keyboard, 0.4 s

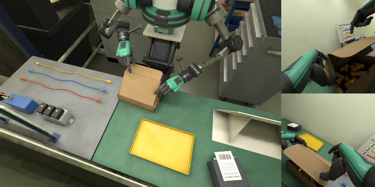R -67 570 551, 24 92 -30, -18 -26 -95, 51, tips 15 2 124, 15 92 126, 6 43 74, -10 40 66, -21 40 59. L 83 665 451, -65 75 -8, 53 53 66, 43, tips 15 -7 124, 15 -86 125, 6 -44 74, -10 -41 66, -21 -39 59. Base. Camera 783, -3 84 55, 100 3 0

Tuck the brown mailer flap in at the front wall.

R> d51 f17 s24 i5 e2 j6 L> x25 thumb 0 -18 -2 index 1 17 -2 middle 0 0 -4 ring 0 0 -5 little 1 0 -2
